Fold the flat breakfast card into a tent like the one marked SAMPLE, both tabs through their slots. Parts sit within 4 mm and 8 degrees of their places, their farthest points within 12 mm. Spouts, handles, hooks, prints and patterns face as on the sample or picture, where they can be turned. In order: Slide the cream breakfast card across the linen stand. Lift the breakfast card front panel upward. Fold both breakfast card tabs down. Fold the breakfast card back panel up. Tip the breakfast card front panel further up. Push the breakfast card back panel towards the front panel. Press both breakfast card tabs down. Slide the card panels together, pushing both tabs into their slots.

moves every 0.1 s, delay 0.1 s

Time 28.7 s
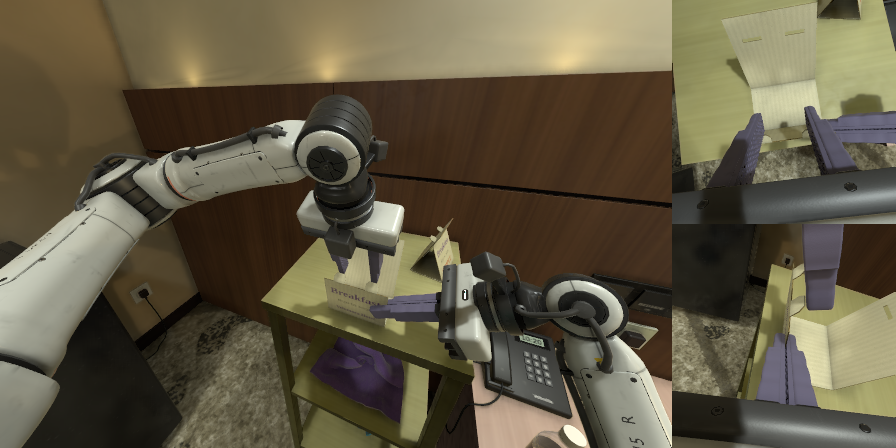C527 R516582324426552543539481590000e576598241 L510566331516590540591502459049e429526325

hold
hold
hold
L498500497
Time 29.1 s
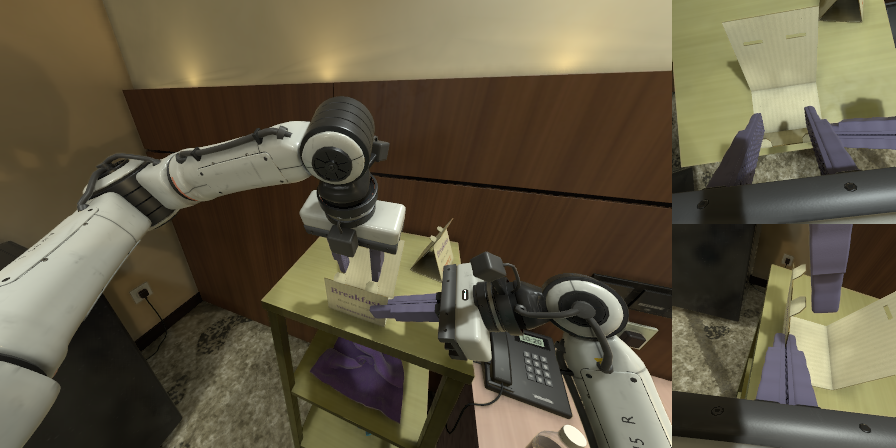C527 R516582324426552543539482590000e576598241 L510566333516590540592502460049e430526325

L497499494
L497499493500501500500
L497500493
hold
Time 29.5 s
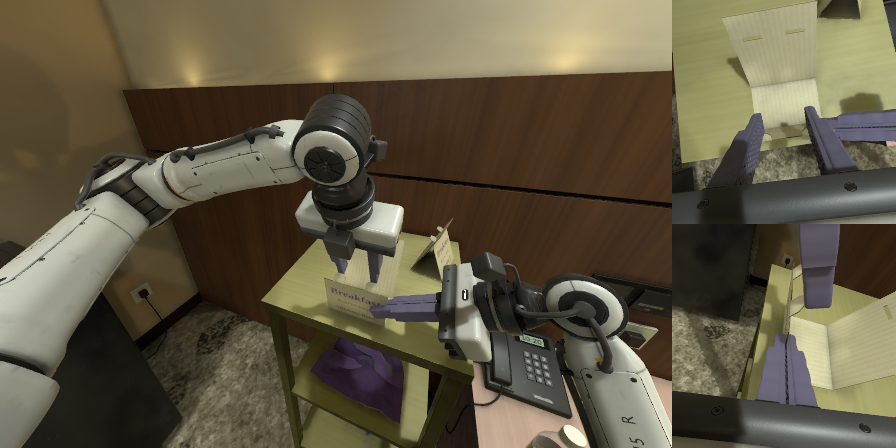C527 R516582324426552543539481590000e576598241 L509566331517590541591502460049e429526325

hold
hold
hold
L501502502
